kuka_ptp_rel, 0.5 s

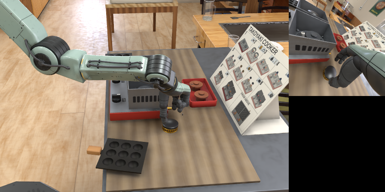R joints 44 36 60 35 -83 -70, 620 -354 79, 0 0 -100, 90 44 0, 67, tips 19 13 149, 31 99 150, 8 99 150, -13 48 79. Torso joints 705. Camera 95 -1100 719, 41 74 -53, 87 -49 0

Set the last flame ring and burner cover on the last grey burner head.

PTP_REL {A1 0.06, A2 0.24, A3 -3.39, A4 0.28, A5 2.54, A6 -1.86}
GRIP(67.3)
